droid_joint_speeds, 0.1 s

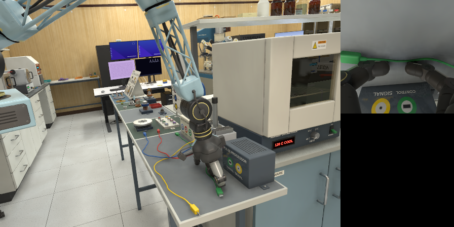R joints 36 57 5 106 -12 4 -83, 644 -351 855, 22 -8 -97, 48 88 3, 26, tips 0 -25 158, 30 125 157, 0 24 160, -30 124 157. Torso joints 680. Camera 99 -828 1308, 59 76 -27, 78 -62 -8

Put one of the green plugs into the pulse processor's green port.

[-0.02, -0.06, -0.07, 0.14, 0.30, 0.08, 0.36, 0.81, 0.000, 0.000, 0.000, 0.000, 0.000, 0.000, 0.000, 0.000, 0.000, 0.000, 0.000, 0.000, 0.000]
